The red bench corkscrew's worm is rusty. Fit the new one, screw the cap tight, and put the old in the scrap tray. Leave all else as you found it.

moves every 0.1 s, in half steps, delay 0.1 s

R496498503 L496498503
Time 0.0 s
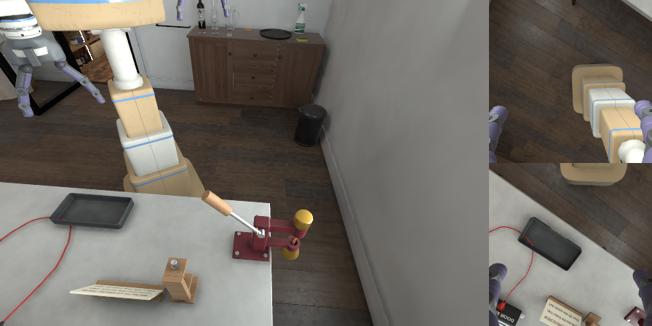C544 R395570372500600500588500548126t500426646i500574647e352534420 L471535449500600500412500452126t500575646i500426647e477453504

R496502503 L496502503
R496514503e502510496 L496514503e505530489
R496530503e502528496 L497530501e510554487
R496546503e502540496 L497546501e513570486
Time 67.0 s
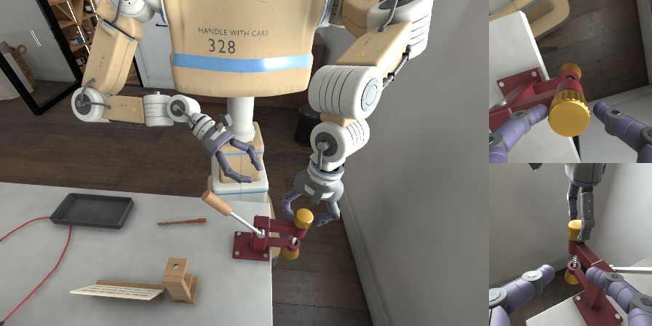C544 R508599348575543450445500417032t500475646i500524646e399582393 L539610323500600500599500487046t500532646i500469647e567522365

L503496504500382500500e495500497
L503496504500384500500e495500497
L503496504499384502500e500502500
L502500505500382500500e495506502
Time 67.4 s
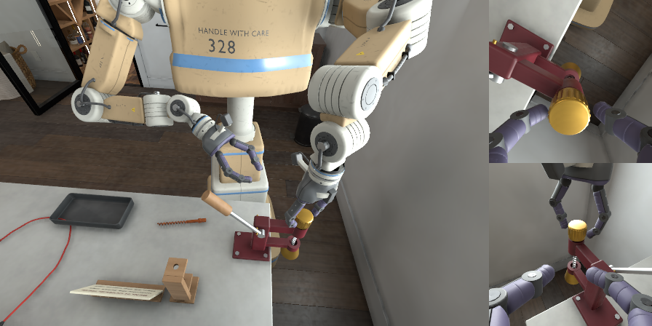C544 R508599348575543450445500417032t500475646i500524646e399582394 L539610323500600500577500564046t500532646i500469647e567521365

L503498504500382500500e495502497
L501498503500384500500e493502501
L501496503498382499500
L500498504500384500500
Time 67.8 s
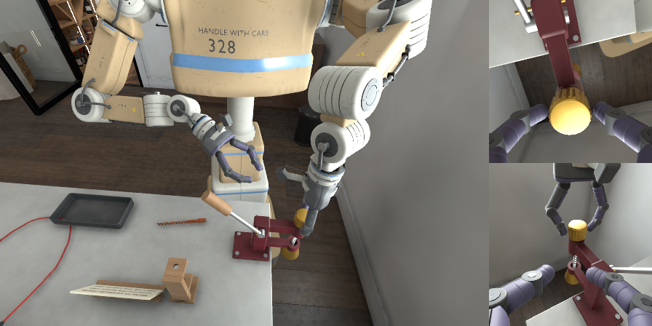C544 R508599348575543450445500417032t500475646i500524646e399583393 L539610323500600500504500600046t500532646i500469647e567522365

L502498505499394502500
L503498504499408502500
L503498504500444500500
hold
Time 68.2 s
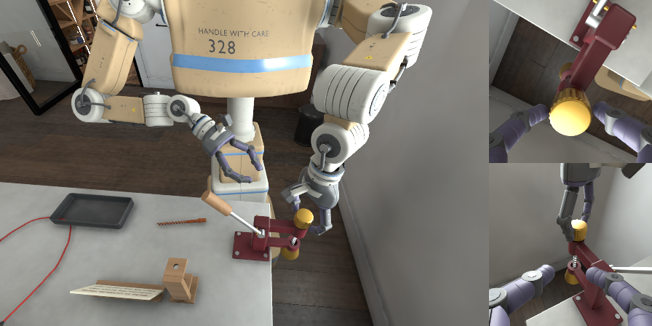C544 R508599347575543450445500417032t500475646i500524646e399583393 L539610323500600500446500584046t500532646i500469647e568526365

hold
hold
L502496505500498500500t500495500i500505500
hold
L502498505500498500500i500505500
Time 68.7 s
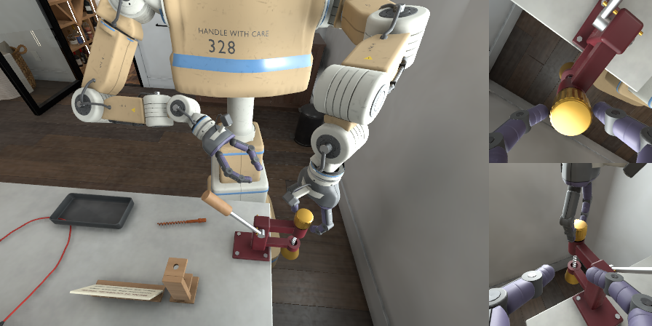C544 R508599348575543450445500417032t500475646i500524646e399583393 L539610323500600500444500583042t500529646i500471647e567526365

L502498505498498499500t500495500i500505500
L503498504498496499500i500505500
L503498504500496500500t500499500i500502500
L503498504500496500500t500488496i500519493
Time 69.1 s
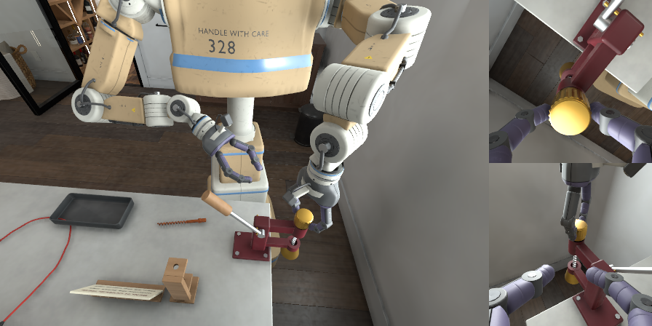C544 R508599348575543450445500417032t500475646i500524646e399583393 L539610323500600500443500582035t500526646i500475647e567526365

L503498504500502500500t500475490i500535483
L503498504500530500500t500467484i500545474
L502496505500564500500
L500496504500590500500i500544475
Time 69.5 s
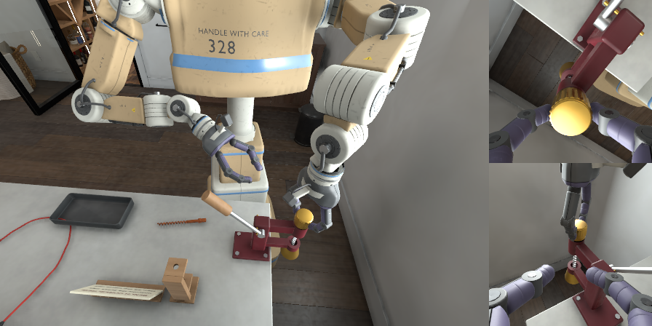C544 R508599347575543450445500417032t500475646i500524646e399583393 L539610323500600500453500588031t500524645i500477646e567525365

L501496503499604502500e497470501
L502496505499610502500
L502496505500612500500
L502496505501612498500
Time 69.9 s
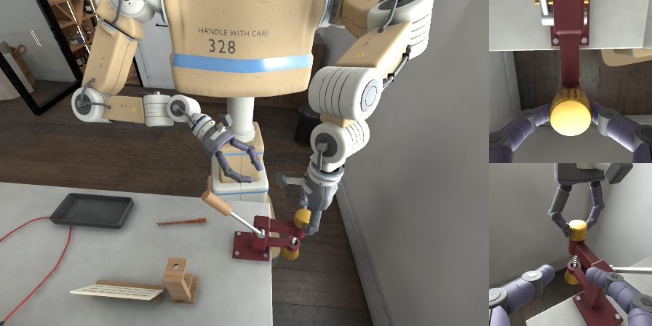C544 R508599348575543450445500417032t500475646i500524646e399582394 L539610323500600500524500597031t500524645i500476646e567520365

L502496505500612500500
L502494505500610500500
L502496505500610500500
L502496505500610500500
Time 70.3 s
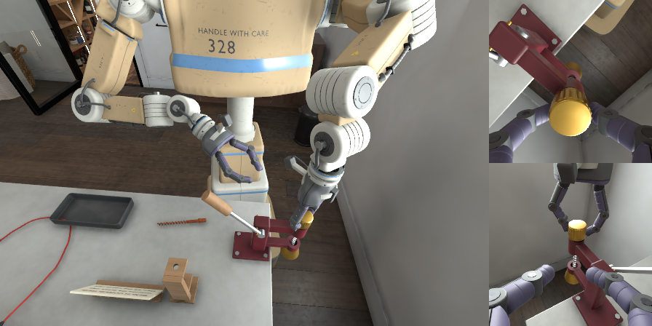C544 R508599347575543450445500417032t500475646i500524646e399582394 L539610323500600500586500552031t500524645i500476646e567516365

L504496506500612500500e493496501
L504496506501612498500e496504498
L504496506501610498500e494506499
L504496506500612500500e496506500
